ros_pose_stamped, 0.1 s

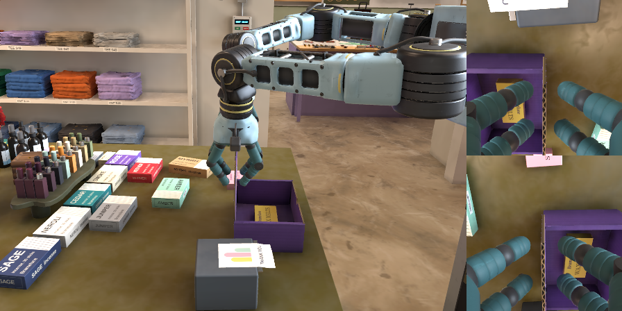R 540 -231 191, 2 17 -98, -99 15 0, 22, tips 19 -19 130, 19 19 130, -19 19 130, -19 -18 130. L 580 45 191, -3 -17 -98, 99 -14 0, 19, tips 19 18 129, 19 -17 129, -19 -17 129, -19 17 129. Base. Camera 679 800 512, -12 -93 -35, -99 12 2
right_pose: {position: {x: 0.5398, y: -0.2311, z: 0.1910}, orientation: {x: -0.651, y: 0.754, z: 0.058, w: 0.067}}
right_gripper: {position: 0.0215}
right_thumb: {thumb_x: 0.0186, thumb_y: -0.0189, thumb_z: 0.1304}
right_index: {index_x: 0.0186, index_y: 0.0188, index_z: 0.1300}
right_middle: {middle_x: -0.0186, middle_y: 0.0188, middle_z: 0.1303}
right_ring: {ring_x: -0.0186, ring_y: -0.0183, ring_z: 0.1301}
left_pose: {position: {x: 0.5800, y: 0.0455, z: 0.1908}, orientation: {x: 0.753, y: 0.652, z: -0.066, w: 0.057}}
left_gripper: {position: 0.0186}
left_thumb: {thumb_x: 0.0186, thumb_y: 0.0183, thumb_z: 0.1294}
left_index: {index_x: 0.0186, index_y: -0.0165, index_z: 0.1291}
left_middle: {middle_x: -0.0186, middle_y: -0.0165, middle_z: 0.1291}
left_ring: {ring_x: -0.0186, ring_y: 0.0166, ring_z: 0.1290}
base: {forward: 0.0000, left: 0.0000, turn_left: 0.000}

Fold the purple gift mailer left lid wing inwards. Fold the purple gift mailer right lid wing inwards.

right_pose: {position: {x: 0.5398, y: -0.2308, z: 0.1894}, orientation: {x: -0.651, y: 0.754, z: 0.058, w: 0.067}}
right_gripper: {position: 0.0000}
right_thumb: {thumb_x: 0.0186, thumb_y: -0.0049, thumb_z: 0.1254}
right_index: {index_x: 0.0186, index_y: -0.0012, index_z: 0.1220}
right_middle: {middle_x: -0.0186, middle_y: -0.0012, middle_z: 0.1223}
right_ring: {ring_x: -0.0186, ring_y: 0.0017, ring_z: 0.1221}
left_pose: {position: {x: 0.5799, y: 0.0451, z: 0.1888}, orientation: {x: 0.753, y: 0.652, z: -0.066, w: 0.058}}
left_gripper: {position: 0.0204}
left_thumb: {thumb_x: 0.0186, thumb_y: 0.0200, thumb_z: 0.1309}
left_index: {index_x: 0.0186, index_y: -0.0165, index_z: 0.1301}
left_middle: {middle_x: -0.0186, middle_y: -0.0165, middle_z: 0.1301}
left_ring: {ring_x: -0.0186, ring_y: 0.0166, ring_z: 0.1301}
